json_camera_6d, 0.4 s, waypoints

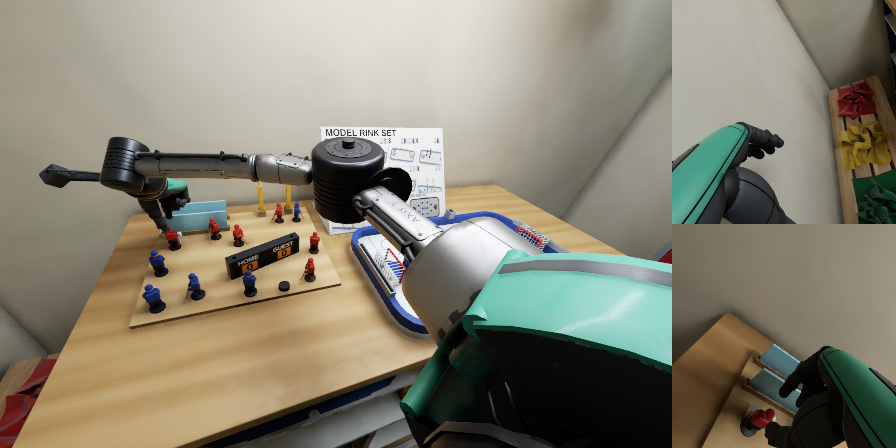R -382 -8 571, -14 75 65, -28 -66 70, 17, tips 14 25 124, 15 69 125, 7 44 74, -10 40 66, -21 39 60. L -522 266 -115, -10 82 56, 71 45 -54, 96, tips 15 12 123, 21 -106 124, 4 -106 125, -13 -107 122, -28 -104 102. Base. Head -46 29. Camera 440, 10 -82 -56
{"right": {"position": [-0.382, -0.008, 0.571], "rotation": [-0.951, 0.084, -0.299, -0.278, -0.657, 0.701], "gripper": 0.017, "thumb": [0.014, 0.025, 0.124], "index": [0.015, 0.069, 0.125], "middle": [0.007, 0.044, 0.074], "ring": [-0.010, 0.040, 0.066], "little": [-0.021, 0.039, 0.060]}, "left": {"position": [-0.522, 0.266, -0.115], "rotation": [0.698, -0.345, 0.628, 0.709, 0.455, -0.539], "gripper": 0.096, "thumb": [0.015, 0.012, 0.123], "index": [0.021, -0.106, 0.124], "middle": [0.004, -0.106, 0.125], "ring": [-0.013, -0.107, 0.122], "little": [-0.028, -0.104, 0.102]}, "base": [0.000, 0.000, 0.000], "head": [-0.799, 0.501]}

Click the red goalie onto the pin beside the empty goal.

{"right": {"position": [-0.383, 0.017, 0.588], "rotation": [-0.951, 0.083, -0.299, -0.278, -0.657, 0.701], "gripper": 0.017, "thumb": [0.015, 0.024, 0.125], "index": [0.015, 0.069, 0.125], "middle": [0.007, 0.044, 0.074], "ring": [-0.010, 0.040, 0.066], "little": [-0.021, 0.039, 0.060]}, "left": {"position": [-0.522, 0.266, -0.115], "rotation": [0.698, -0.345, 0.628, 0.709, 0.455, -0.539], "gripper": 0.096, "thumb": [0.015, 0.012, 0.123], "index": [0.021, -0.106, 0.124], "middle": [0.004, -0.106, 0.125], "ring": [-0.013, -0.107, 0.122], "little": [-0.028, -0.104, 0.102]}, "base": [0.000, 0.000, 0.000], "head": [-0.796, 0.500]}
